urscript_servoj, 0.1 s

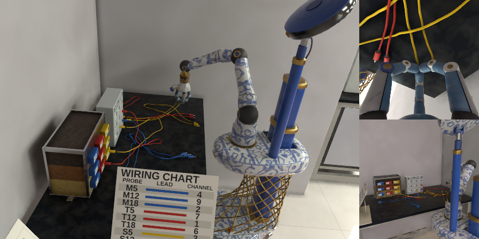R joints 93 40 59 98 140 -64 -107, 350 -374 58, 0 -3 -100, -8 -100 3, 1, tips 0 -8 132, 8 4 133, -6 5 132. Torso joints 468. Base. Camera 710 1411 990, -17 -85 -50, -99 15 7
servoj([1.6281, 0.6997, 1.0379, 1.7171, 2.4486, -1.1136, -1.8628])
rq_move(254)
set_thumb([0.000, -0.008, 0.132])
set_index([0.008, 0.004, 0.133])
set_middle([-0.006, 0.005, 0.132])
set_torso([0.468])
set_base([0.000, 0.000, 0.0000])

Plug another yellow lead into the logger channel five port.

servoj([1.6850, 0.6932, 1.0501, 1.6851, 2.4609, -1.1495, -1.9327])
rq_move(255)
set_thumb([0.000, -0.001, 0.128])
set_index([-0.002, -0.001, 0.125])
set_middle([0.001, 0.000, 0.126])
